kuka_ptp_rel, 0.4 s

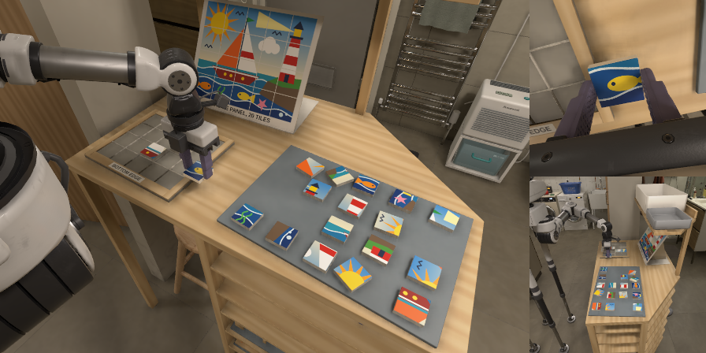R joints -82 102 98 126 84 76 -39, 607 129 56, 0 -1 -100, -6 -100 1, 47. Torso joints 630. Base. Camera 222 -266 539, 62 36 -69, 50 -87 -1

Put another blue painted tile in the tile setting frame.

PTP_REL {A1 -9.76, A2 -0.40, A3 1.11, A4 -6.45, A5 -0.42, A6 -0.14, A7 15.52}
GRIP(42.5)
